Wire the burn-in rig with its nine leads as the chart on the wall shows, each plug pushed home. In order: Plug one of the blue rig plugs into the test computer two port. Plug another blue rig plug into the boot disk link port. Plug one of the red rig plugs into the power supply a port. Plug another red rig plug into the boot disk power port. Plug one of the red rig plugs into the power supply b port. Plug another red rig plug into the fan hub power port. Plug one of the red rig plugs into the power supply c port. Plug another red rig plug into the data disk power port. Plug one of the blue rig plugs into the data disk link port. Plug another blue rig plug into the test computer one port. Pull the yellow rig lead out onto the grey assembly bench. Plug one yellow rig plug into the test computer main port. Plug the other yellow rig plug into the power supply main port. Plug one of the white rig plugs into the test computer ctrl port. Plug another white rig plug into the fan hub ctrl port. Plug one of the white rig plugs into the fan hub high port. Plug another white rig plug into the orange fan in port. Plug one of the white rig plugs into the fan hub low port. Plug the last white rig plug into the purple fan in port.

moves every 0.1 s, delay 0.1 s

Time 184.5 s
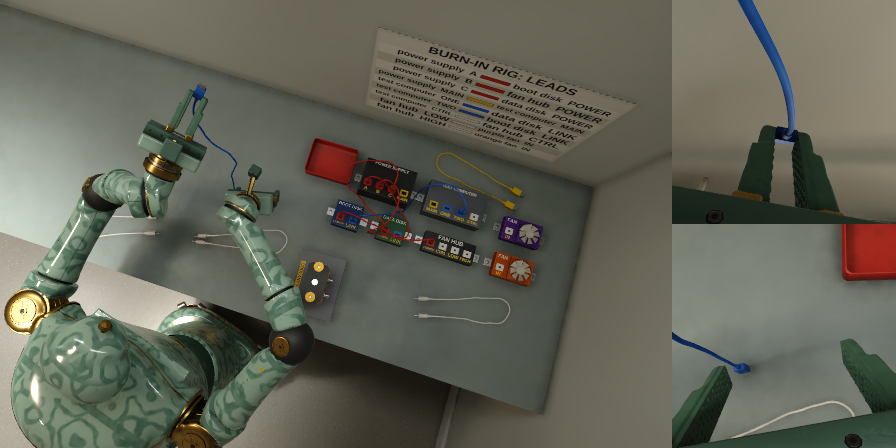C579 R452778325503589546600500493090e482727234 L442681346549463579416457533016e366753318

R490530499496500500500
R494516499
hold
hold
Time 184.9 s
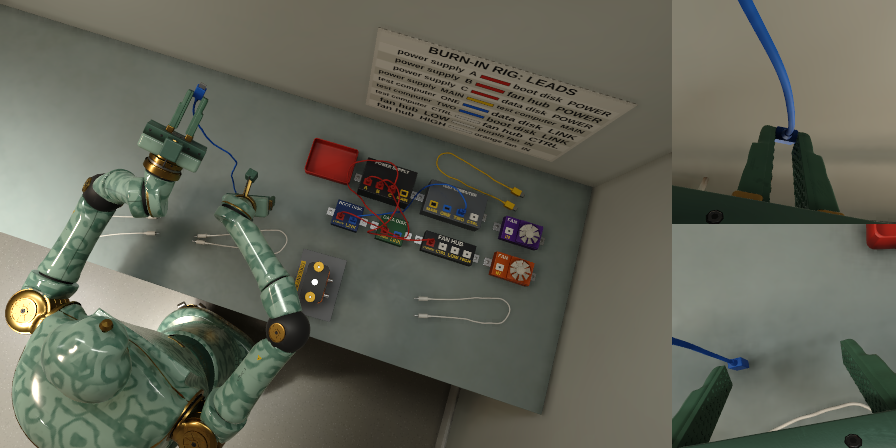C579 R448791325503591541600500493090e480732239 L442681346549463579416457533016e366753318

R500499499
hold
hold
R494499491
R488499482
